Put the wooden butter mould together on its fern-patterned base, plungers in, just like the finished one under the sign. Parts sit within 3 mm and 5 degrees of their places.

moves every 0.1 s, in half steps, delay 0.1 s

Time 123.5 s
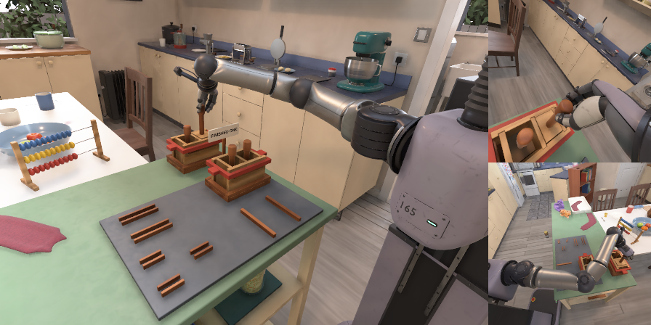C529 R467579490469594512534499594021t512521605i518555606m503555606r489548602e547552455

R503564498
R502566496
R501558497
R501542497
R501526497
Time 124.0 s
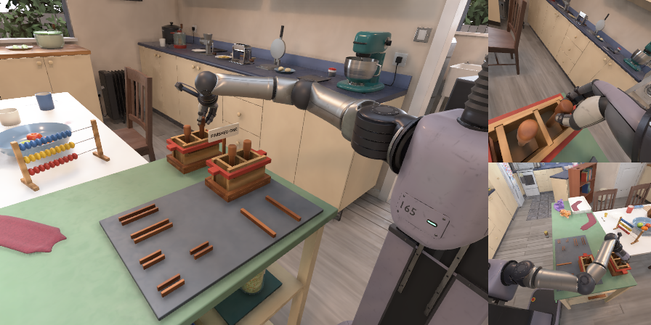C529 R467591490469594512534499594021t512521605i518555606m503555606r489548602e549552456

R502512499
Rt501504499i500497499
R502498499t500501500i500499500
Rt500499500i500501500m500501500r500501500
R501496497t500498500i500502500m500503500r500503500
Rt500497500i500504500m500504500r500504500
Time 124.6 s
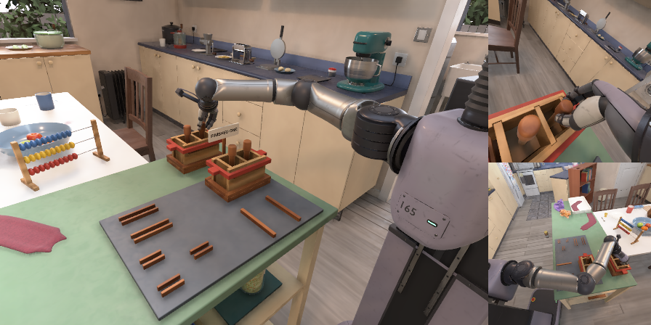C529 R467594490469594512534499594023t512520605i518556606m503556606r489549602e549552456

Rt500496500i500505500m500505500r500505500
Rt500493500i500510499m500508500r500515500
Rt500495500i500507499
hold
hold
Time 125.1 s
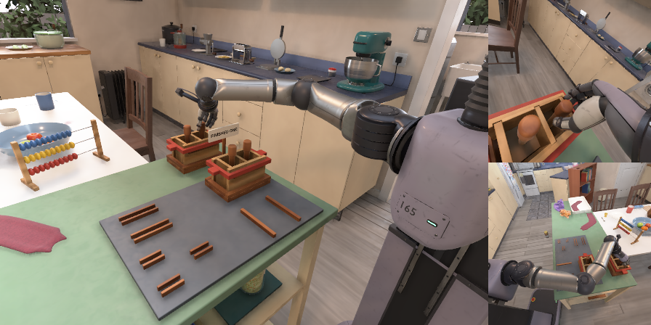C529 R467594490469594512534499594039t512514605i518565605m503565606r489564602e549552456

R501490497
R501478497
R502454496
R506432494t501497500i499502500m500503500r500503500
R519414478t501489500i499510500m500510500r500511500
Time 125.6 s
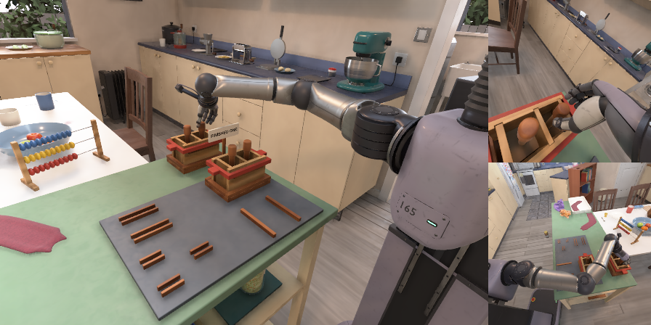C529 R467588489469594512534499594040t512513605i518566605m503566606r489566602e549552456

R534408461r500510500
R551424443i500507500
R561450433
R560476434
R551490443e540492510
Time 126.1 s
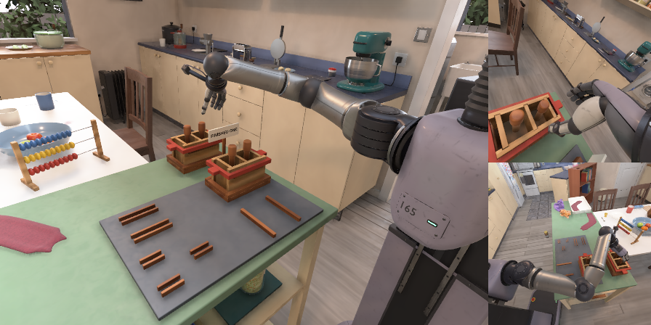C529 R477574479468594512534499594060t513503605i517575605m503575606r489576602e556552458

R536496457e526494507
R524500470
R512500482
R506500491
hold
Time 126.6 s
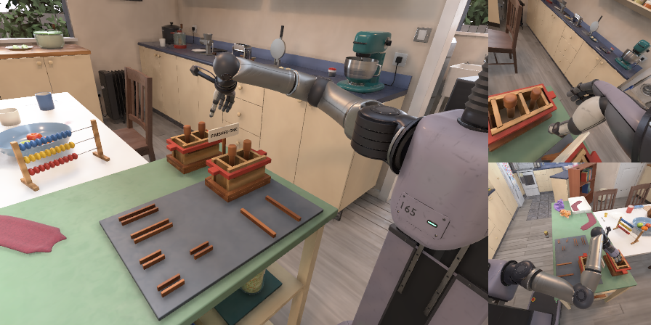C529 R482574473468594512534499594060t513502605i517575605m503575606r489576602e560551459

hold
hold
hold
hold
hold
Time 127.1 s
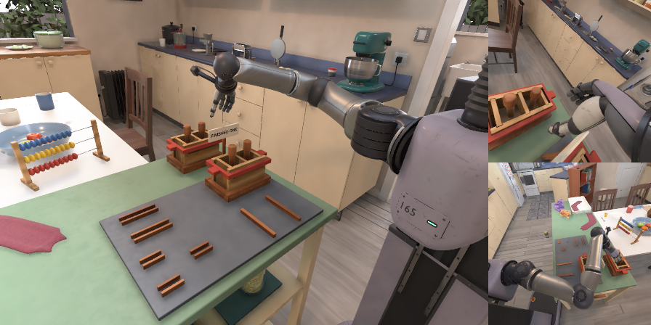C529 R482574473469594512534499594060t513502605i517575605m503575606r489576602e560551459

hold
hold
hold
hold
hold
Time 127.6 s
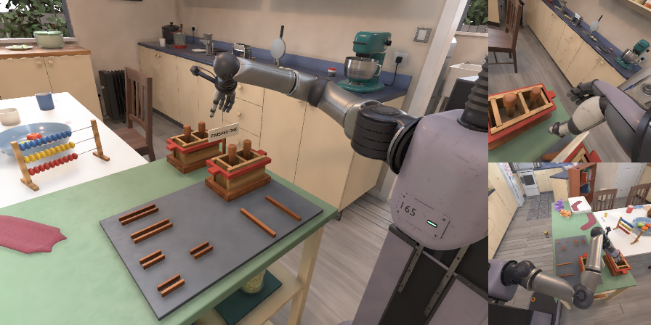C529 R482574473469594512534499594060t513502605i517575605m503575606r489576602e560551459

done
